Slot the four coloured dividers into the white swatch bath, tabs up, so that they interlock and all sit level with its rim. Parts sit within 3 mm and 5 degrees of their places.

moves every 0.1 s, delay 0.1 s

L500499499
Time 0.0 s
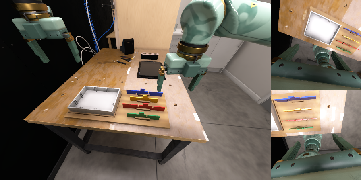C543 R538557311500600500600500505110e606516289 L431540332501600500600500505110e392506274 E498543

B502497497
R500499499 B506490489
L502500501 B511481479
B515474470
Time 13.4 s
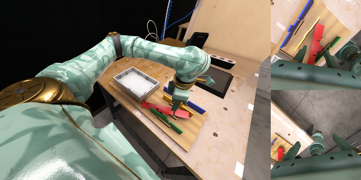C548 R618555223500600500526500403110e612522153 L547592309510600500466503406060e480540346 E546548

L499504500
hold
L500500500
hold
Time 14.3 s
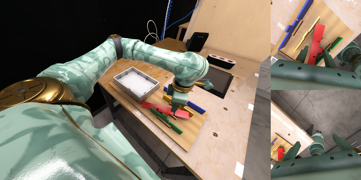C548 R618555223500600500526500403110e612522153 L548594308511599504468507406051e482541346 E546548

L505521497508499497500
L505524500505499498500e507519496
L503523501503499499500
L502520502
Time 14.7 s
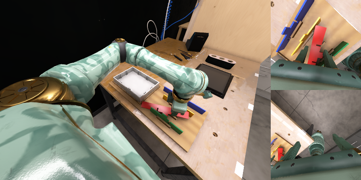C548 R618555223500600500526500403110e612522153 L550604307514598514469517406051e486547344 E546548

L502514502500500500500
L501509501
L500505501
L500504501
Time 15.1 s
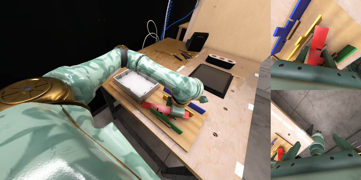C548 R618555223500600500526500403110e612522153 L551609308514598514469518406051e486550344 E546548

hold
L500504501501500500460
L500504501501500500460
L500504501501500500460
hold
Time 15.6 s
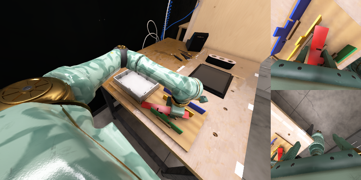C548 R618555223500600500526500403110e612522153 L551609308514598514469518406051e486550344 E546548

hold
L500504502501500500460
L500504502501499500490
L500504502501499500490
L500504502501500500490
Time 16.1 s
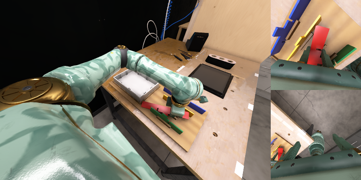C548 R618555223500600500526500403110e612522153 L551609308514598514469517406037e486550344 E546548

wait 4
R500500500500501500473 L500501502
R500500500500501500460 L500496502
R500500500500500500460 L500483502
R499499500500499500460 L499469501
L499456499
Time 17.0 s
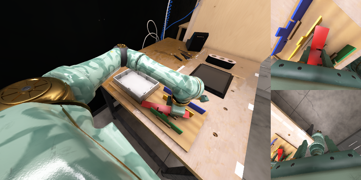C548 R618555222500600500525500403043e612522153 L551604308514598515469518407037e486545344 E546548

L499449499
R500500500 L499446500500500501500
L499447500500502502500
L499453499499507503500e500471496
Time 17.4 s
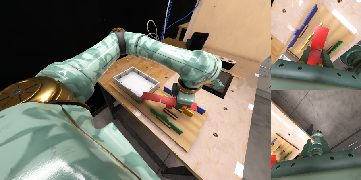C548 R618555223500600500526500403030e612522153 L550583308514598514469518407037e485528344 E546548

L499462498498514505500e503481495
L499476497497523508500e504492497
L498488496496529510500e506501498
L498495496495528509500e508507498
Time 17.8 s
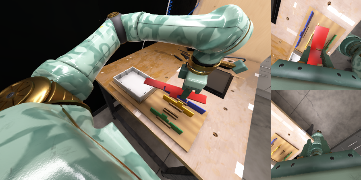C548 R618555223500600500526500403030e612522153 L550569307508599508444511418037e487524343 E546548

L498498496495522507500
L498500498497513504500
L499500499499506502500
hold
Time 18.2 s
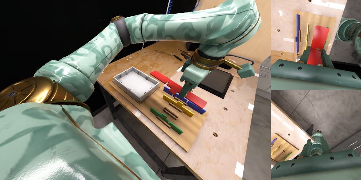C548 R618555223500600500526500403030e612522153 L549568306500600501423501436037e489526342 E546548

hold
hold
R499501501500501500500
R497503504501502501500
R494507509502503503500
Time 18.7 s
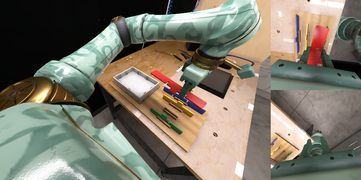C548 R618556223499600500525500403030e612523154 L549568306500600501423500437037e489526342 E546548

R491511514503505505500
R487514518504507507500
R482517523505509509500
R477519527506512512500e505509510
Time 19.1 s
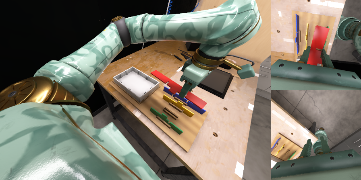C548 R613561230491599505516506402030e614526157 L549568306500600501423501437037e489526342 E546548

R471520530506515516500e505509511
R464520533506518520500e506514513
R459519536505521524500e506517513
R455515537503524528500
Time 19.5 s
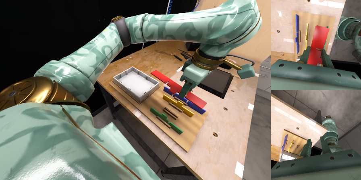C548 R600569243469594517490514402030e617530163 L549568306500600501423500437037e489525342 E546548

R452510537501527532500
R450505536498529536500
R453499536494531540500
R458494534490531543500
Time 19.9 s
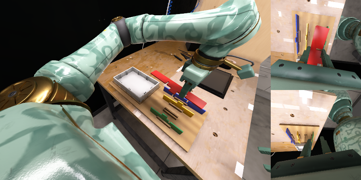C548 R579574259439571534449496414030e619541169 L549568306500600501423500437037e489526342 E546548

R465491532487530544500
R473489531484529544500
R481489529483527544500e496530504
R488490526482524543500e494531502
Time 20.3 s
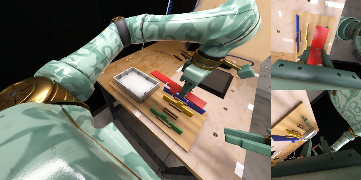C548 R566570273423535553438441448030e618553172 L549568306500600501423501437037e489526342 E546548

R494493523482522540500e494527501
R499495520483519536500e494523500
R502498516485515532500e494520499
R504500513487512527500e494517499
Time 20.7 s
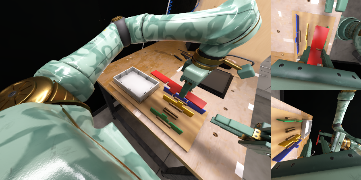C548 R564567283429509570473405484030e615563173 L549568306500600501423501437037e489526342 E546548

R504501509490510521500
R502501506493507514500
R501501503497503507500
hold
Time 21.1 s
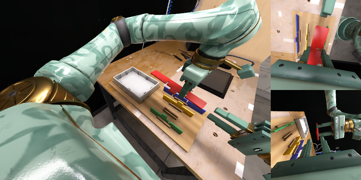C548 R565568286436500577499400499030e614567172 L549568306500600501423500437037e489526342 E546548

hold
R499499500500500500500
hold
hold
R500499499500501500500
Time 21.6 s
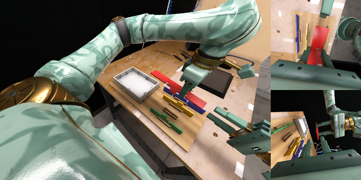C548 R565568287436499577500400499030e614567173 L549568306500600501423500437037e489526342 E546548

R499497499500501501500
R497495502500501502500
R494495506499501502500
R489497513
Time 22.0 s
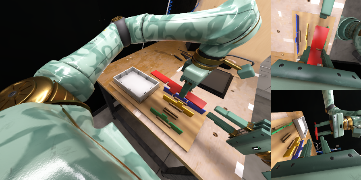C548 R564566288438498578503400500030e614567174 L549568306500600501423500437037e489526342 E546548

R485498518500501500495
R483499520
R485499518500500500490
R490499512
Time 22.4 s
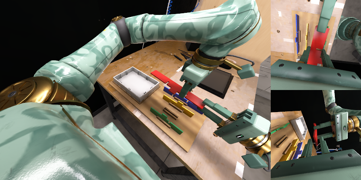C548 R558566296438498578503400500016e615567184 L549568306500600501423500437037e489526342 E546548

R494499506
R497499502
hold
hold
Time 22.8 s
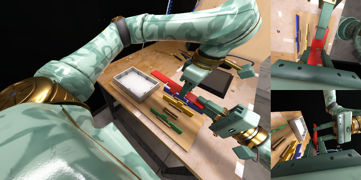C548 R556566298438498578503400500016e615567186 L549568306500600501423501437037e489526342 E546548

R500500500500500500484
hold
hold
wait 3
L500500499500500500515
